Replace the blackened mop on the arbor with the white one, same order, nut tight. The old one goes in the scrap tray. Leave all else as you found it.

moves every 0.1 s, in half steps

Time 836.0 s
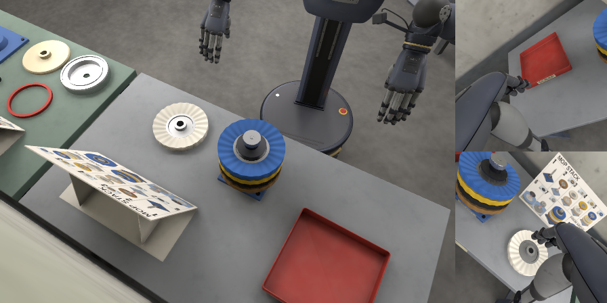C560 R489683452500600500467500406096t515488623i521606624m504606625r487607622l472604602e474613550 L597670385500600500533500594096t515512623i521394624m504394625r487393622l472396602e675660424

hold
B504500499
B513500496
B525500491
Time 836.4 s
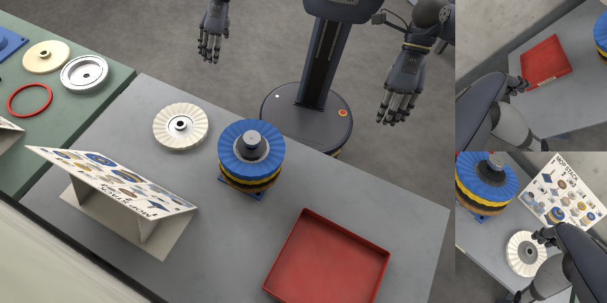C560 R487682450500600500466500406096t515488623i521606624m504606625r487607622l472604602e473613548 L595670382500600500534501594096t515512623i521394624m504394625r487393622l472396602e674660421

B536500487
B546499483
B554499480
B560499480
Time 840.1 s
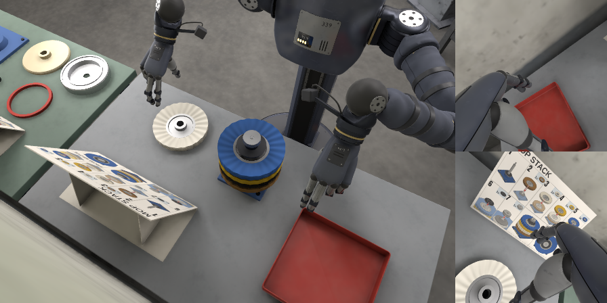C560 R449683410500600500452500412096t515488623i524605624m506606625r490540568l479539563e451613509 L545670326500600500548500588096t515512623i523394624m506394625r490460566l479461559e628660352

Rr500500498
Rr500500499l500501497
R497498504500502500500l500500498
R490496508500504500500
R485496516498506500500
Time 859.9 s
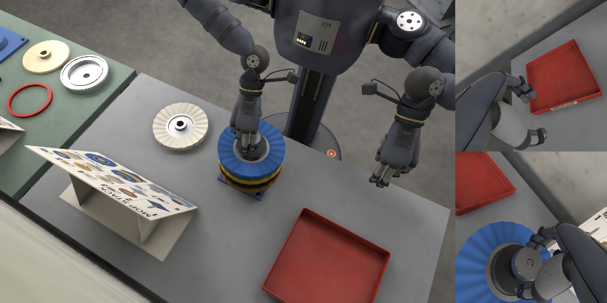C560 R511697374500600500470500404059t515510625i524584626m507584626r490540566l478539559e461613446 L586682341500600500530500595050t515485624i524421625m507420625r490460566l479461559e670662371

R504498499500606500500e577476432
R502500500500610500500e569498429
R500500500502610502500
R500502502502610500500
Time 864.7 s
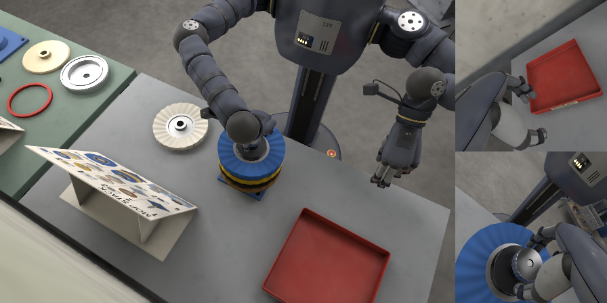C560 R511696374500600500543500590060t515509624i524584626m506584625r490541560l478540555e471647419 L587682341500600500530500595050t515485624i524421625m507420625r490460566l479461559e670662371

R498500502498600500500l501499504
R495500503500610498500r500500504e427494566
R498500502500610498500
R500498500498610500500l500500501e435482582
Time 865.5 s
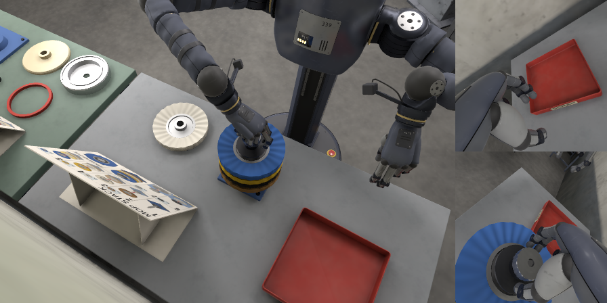C560 R511696374500600501585501447059t515510624i524583626m506584625r490540566l479539560e447637448 L587682341500600500530500595050t515485624i524421625m507420625r490460566l479461559e670662371

R502498500498578500500
R502498500498570500500e533406520
R502500500500560500500
R500498500500554500500
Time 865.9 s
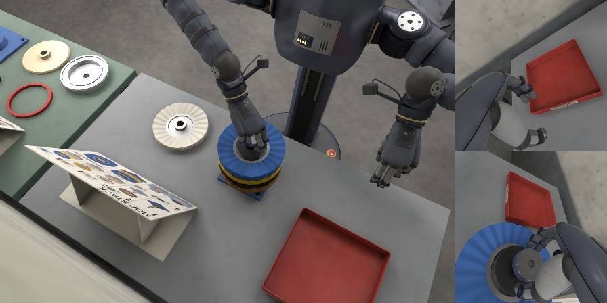C560 R511696374500600500553500415059t515510624i524583626m506584625r490540566l479539560e453618453 L587682341500600500530500595050t515485624i524421625m507420625r490460566l479461559e670662371

R500498502500554500500e550432495
R500500502502558500500e526470490
R500502500500566500500e503508482
R500500498498572500500e497526473
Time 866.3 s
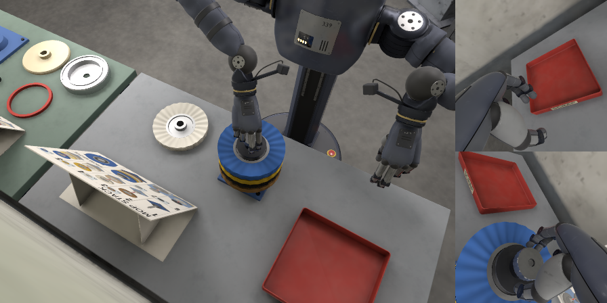C560 R511696375500600500505500400059t515510624i524583626m506584625r490540566l479539560e459611451 L587682341500600500530500595050t515485624i524421625m507420625r490460566l479461559e670662371

R500498498498582500500
R500500498500596500500
R502500498500606500500e577474432
R504500499502608500500e572496427
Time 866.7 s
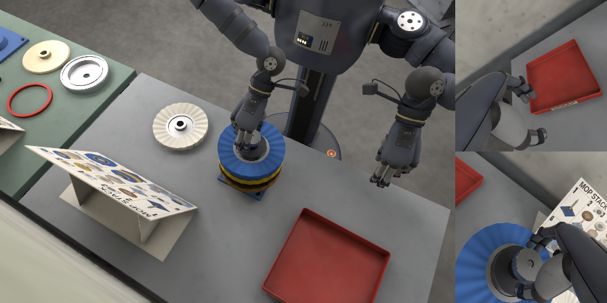C560 R511696374501600499444500417059t515510624i524583626m506584625r490540566l479539560e469610440 L587681341500600500530500595050t515485624i524421625m507420625r490460566l479461559e670662371

R502498500502610500500
R498502502502610500500
R500502502502610500500
R502500502502610500500
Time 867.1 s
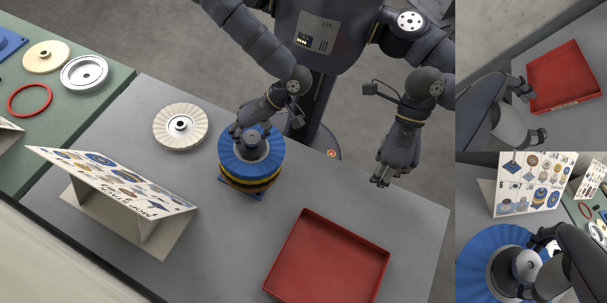C560 R511696374500600499400500496059t515510624i524583626m506584625r490540566l479539560e482613427 L587682341500600500530500595050t515485624i524421625m507420625r490460566l479461559e670662371

R504500501502608500500t500505500i500496500m500495500
R502502500500608498500e521546461
R500502500500584498500t500505500i500496500m500495500
R498500502502540500500t500504500i500494500m500495500
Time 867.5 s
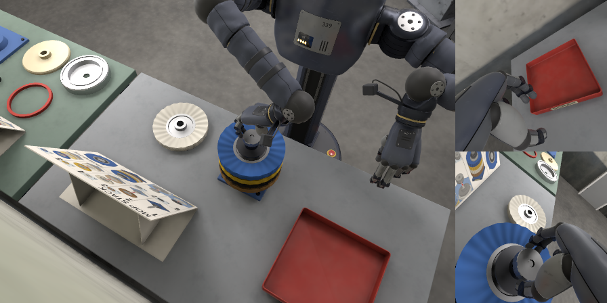C560 R511696374500600500420500560049t515514624i524579626m506578625r490540566l479539560e488621419 L587682341500600500530500595050t515485624i524421625m507420625r490460566l479461559e670662371

Rt500504500m500495500
R502500502t500499500i500494500m500495500
Rt500505499i499496499m500497499
R500500500500474498500t501519497i498490498m500492497r500500498l500501498
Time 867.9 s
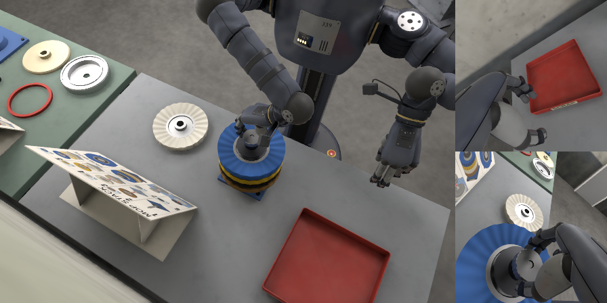C560 R511696374500600500419499559046t516514624i524575626m506575625r490540566l479539560e488622418 L587682341500600500530500595050t515485624i524421625m507420625r490460566l479461559e670662371

R500500500500430498500t502532492i498485496m500486495r500500497l501500497
R502498500498402500500t502535491i498483496m500484495r500500497l501500497
R500498500498392500500t502535490i498482496m499483495r500500497l501501497
R500498500500390500500r500500497l501500497
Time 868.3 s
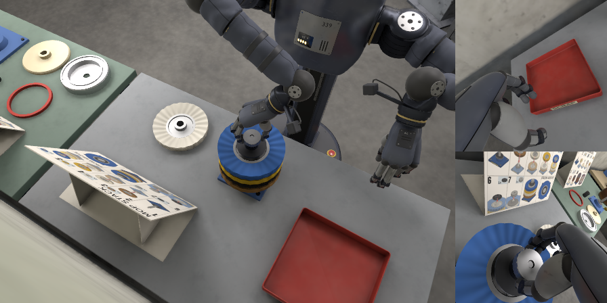C560 R511696374500600500401500489043t516516624i524574625m506575625r490540562l479540556e482617424 L587682341500600500530500595050t515485624i524421625m507420625r490460566l479461559e670662371

R500498502500392500500r500500497l500500498e442482551
R500498502500392500500r500500497l500500498
R500498502500392500500e423502566
R500498502500392498500t501534490r500501497l500501498
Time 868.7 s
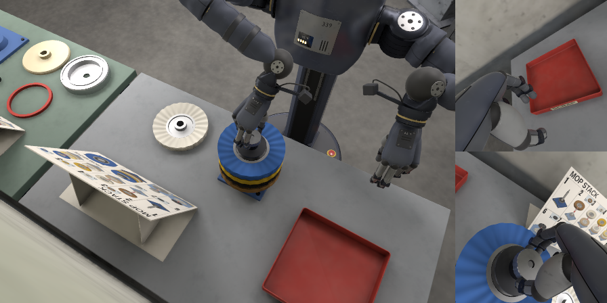C560 R511696374500600501433500426043t516517624i523575625m505575625r490540559l479540553e467616436 L587682341500600500530500595050t515485624i524421625m507420625r490460566l479461559e670662371

R500498502500390498500e420526575
R498498502498398500500
R498498502498412500500t500534490i499481495r499501499l500501499e453516557
R498498502500422498500
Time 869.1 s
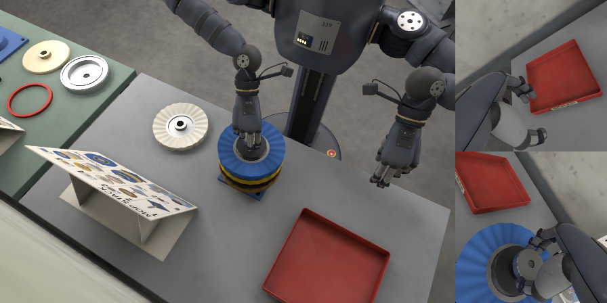C560 R511696374499600500503500400043t516517624i524575625m505575625r490541557l479541552e453621449 L587682341500600500530500595050t515485624i524421625m507420625r490460566l479461559e670662371

R498498502500430498500
R498498502500436498500r500502499e478526519
R498498502500438498500e482528509
R496498499500436498500
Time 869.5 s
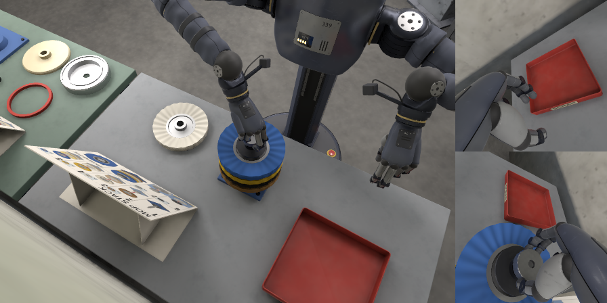C560 R511696374499600500557500418043t514517624i524574625m505575625r490543556l478541551e448626453 L587682341500600500530500595050t515485624i524421625m507420625r490460566l479461559e670662371

R496498499500432498500
R496498499500428498500
R496498499500422498500e500560467
R496498499502408500500
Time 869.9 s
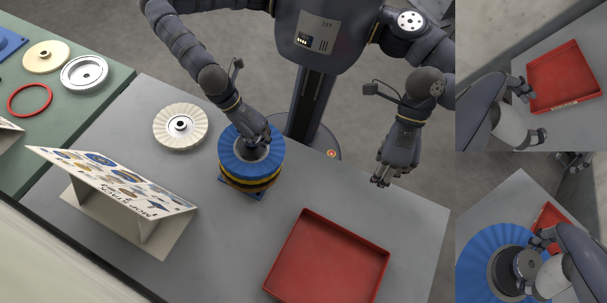C560 R511696375500600500589500454043t514517624i525574625m506575625r490543556l478541551e446640449 L587682341500600500530500595050t515485624i524421625m507420625r490460566l479461559e670662371

R498498500502396500500e533544429
R498498498502392498500
R498498498500392498500e557520421
R498498498500390500500
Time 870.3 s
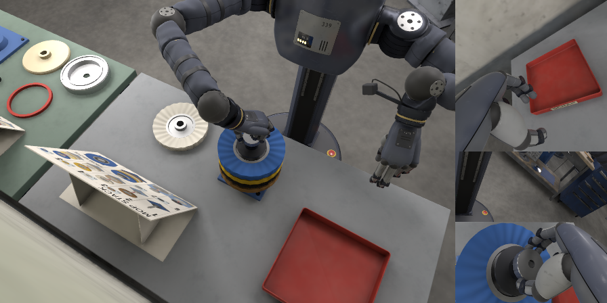C560 R511696375500600499591500542043t514517624i525575625m506575625r490543556l478541551e455648433 L587682341500600500530500595050t515485624i524421625m507420625r490460566l479461559e670662371

R500498498502390502500e574502426
R500498498502392502500
R500496498502406500500e566486449
R500490500502446500500e541470473
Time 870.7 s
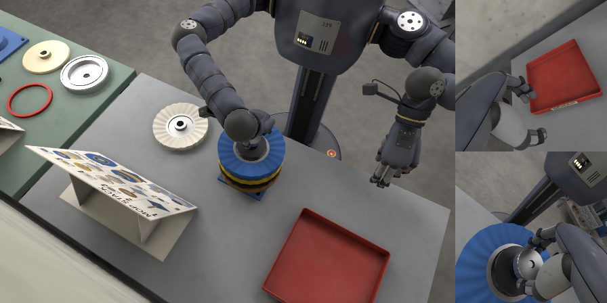C560 R511696374501600500539500592043t514517624i525574625m506575625r490543556l478541551e470647420 L587682341500600500530500595050t515485624i524421625m507420625r490460566l479461559e670662371

R502486500e518474491
R502488500
hold
hold
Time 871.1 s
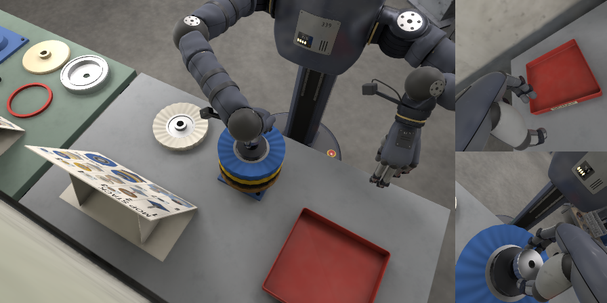C560 R511694374500600500537500593043t514517624i525574625m506575625r490543556l478541551e472644419 L587682341500600500530500595050t515485624i524421625m507420625r490460566l479461559e670662371

R500488500502506500500t504534490i497482496m500482494 L498500502
R500480500500512500500 L493500503500502500500
R500472500500518500500 L486500508500504500500
R500468500500522500500 L482500511500504500500
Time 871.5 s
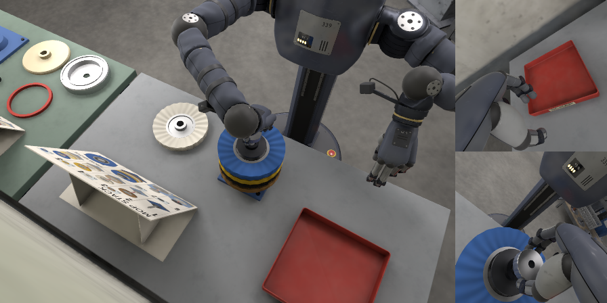C560 R511690374500600500546500589043t514517624i524574625m506575625r490543556l478541551e471643420 L585682342500600500532500595050t515485624i524421625m507420625r490460566l479461559e669663370

R498466502500524500500 L473500514500506500500
R491472503500526500500 L467502516500510500500
R480484500500528500500e478488520 L462502518500512500500
R469494501500530500500e471496527 L458500519500512500500
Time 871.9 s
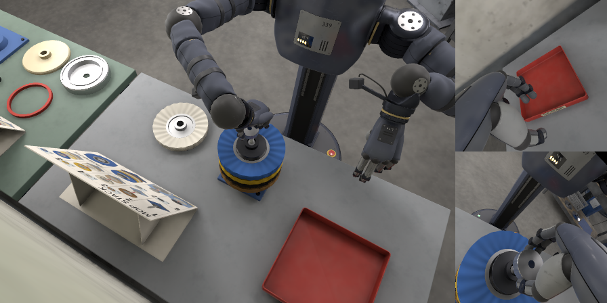C560 R508685374500600500564500577043t514517624i524574625m506575625r490543556l478541551e467640423 L577682345500600500539500592050t515485624i524421625m507420625r490460566l479461559e663664366

R459504501500534500500e466502529 L456500521500512500500
R453512502500536500500e461508536 L456502521500512500500
R449512501500538500500e463504536 L456502521500512500500
R449512501500538500500 L458502521500512500500
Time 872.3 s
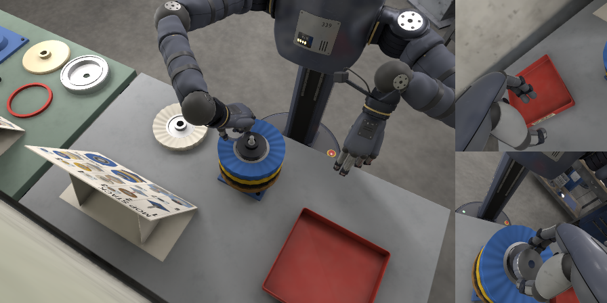C560 R499688374500600500581500559043t514517624i524574625m506575625r490543556l478541551e459641430 L568683349500600500546500589050t515485624i524421625m507420625r490460566l479461559e654665360

R451512501498536500500 L460502521500512500500
R451514503498536500500 L458502521500512500500
R449514503500538500500 L458502521500512500500
R449514501500538500500 L458500521500512500500
